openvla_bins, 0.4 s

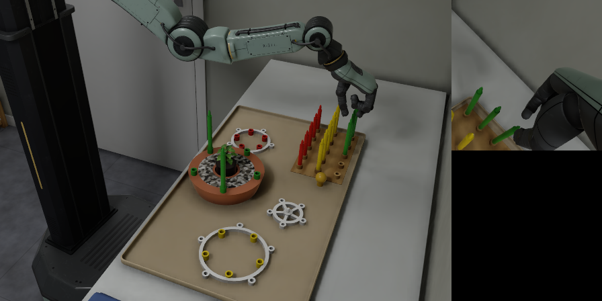R 356 -109 1359, -1 79 61, 98 11 -14, 9, tips 20 36 149, 21 76 150, 7 52 90, -14 48 79. Base. Camera 907, 0 -80 -60

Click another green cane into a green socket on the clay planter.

128 132 131 126 128 128 19 128 128 128 128 128 128 128 128 128 128 128 128 128 128 128
